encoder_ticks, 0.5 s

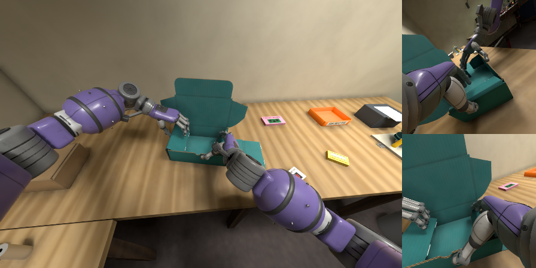R joints 46 33 -49 127 -7 -75 111, 496 -46 64, 44 56 -70, 81 -58 5, 96, tips 18 -21 118, 21 115 119, 4 116 120, -12 116 116. L joints 93 37 -72 67 124 -70 -79, 547 98 76, -3 -27 -96, 10 96 -27, 51, tips 15 -13 125, 21 -79 125, 4 -79 125, -13 -79 121. Torso joints 439. Base. Head 0 46. Camera 163 0 474, 69 0 -72, 0 -100 0
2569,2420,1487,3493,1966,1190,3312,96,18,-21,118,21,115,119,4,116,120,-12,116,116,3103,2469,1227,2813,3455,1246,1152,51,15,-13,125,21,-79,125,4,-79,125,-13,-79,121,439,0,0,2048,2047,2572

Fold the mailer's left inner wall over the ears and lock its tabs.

2571,2419,1491,3484,1983,1195,3311,96,19,-20,118,15,107,121,8,115,121,-12,115,116,3103,2466,1227,2812,3455,1247,1152,35,16,-22,124,21,-79,125,4,-79,125,-13,-80,121,439,0,0,2048,2048,2572
